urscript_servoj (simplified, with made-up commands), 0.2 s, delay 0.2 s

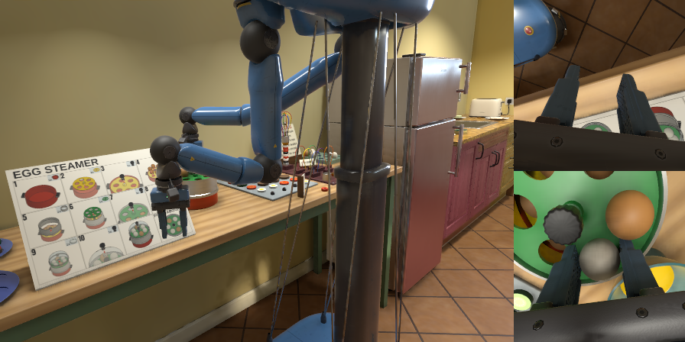R joints -44 52 41 3 -92 82, 522 230 128, -2 4 -100, 61 79 1, 42. L joints 82 -7 121 0 -114 -112, 121 514 82, 0 1 -100, 50 86 1, 41. Torso joints 787. Base. Camera -643 844 446, 75 -61 -25, -64 -76 -5
right: servoj([-0.7741, 0.9018, 0.7087, 0.0437, -1.6022, 1.4321])
right: rq_move(141)
left: servoj([1.4368, -0.1142, 2.1136, 0.0028, -1.9917, -1.9621])
left: rq_move(143)
set_torso([0.787])
set_base([0.000, 0.000, 0.0000])

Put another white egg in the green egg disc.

right: servoj([-0.7767, 0.8993, 0.7383, 0.0374, -1.6279, 1.4356])
set_base([0.000, 0.000, -0.0001])
